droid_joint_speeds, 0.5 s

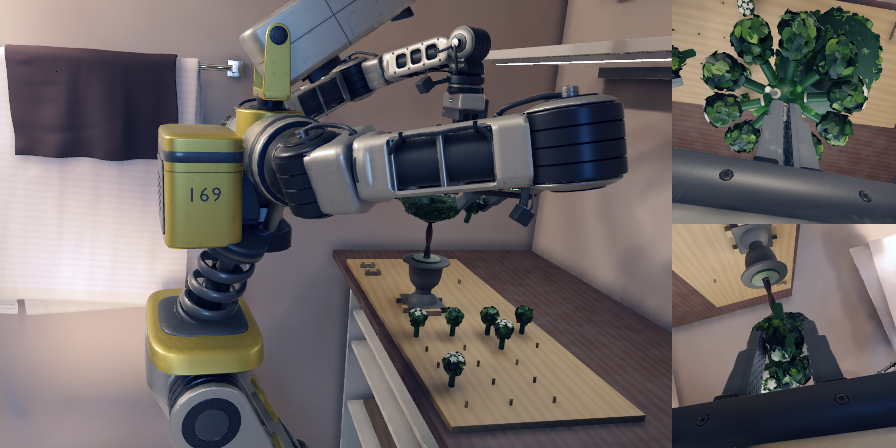R joints 113 54 -109 114 -36 45 131, 391 -55 1061, -4 80 -60, -100 1 9, 35. L joints 114 24 -87 89 -68 103 -126, 427 74 1122, 0 0 -100, 24 97 0, 4. Torso joints 388. Base. Camera -163 -886 1255, 33 91 -25, 94 -33 6

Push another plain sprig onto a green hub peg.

[0.28, -0.22, 0.08, -0.21, 0.29, -0.20, 0.43, 0.70, 0.00, 0.00, 0.00, -0.01, 0.00, 0.01, 0.00, 1.00, -0.003, 0.000, 0.000, 0.000]
